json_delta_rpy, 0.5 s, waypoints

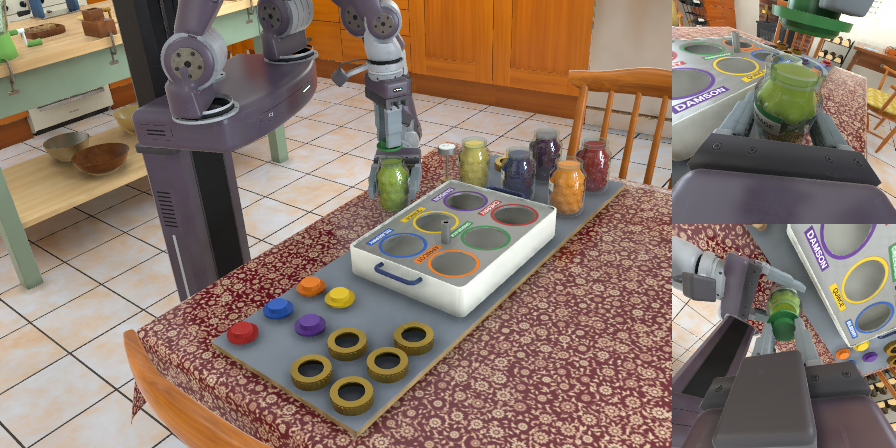R 390 -73 183, -1 0 -100, 70 -71 0, 31. L 394 -83 73, 17 -97 -17, -98 -18 0, 71. Base. Camera 796 -1200 660, -38 79 -48, 92 38 -10

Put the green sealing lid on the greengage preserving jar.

{"right": {"position": {"x": 0.2, "y": 0.3, "z": -19.6}, "rotation": {"roll": 0.1, "pitch": -0.2, "yaw": -0.6}, "grip": 0.21}, "left": {"position": {"x": -0.4, "y": -0.3, "z": 1.2}, "rotation": {"roll": -0.3, "pitch": -0.1, "yaw": -0.1}, "grip": 0.62}, "base": {"forward": 0.0, "left": -0.1, "turn_left": 0.0}}
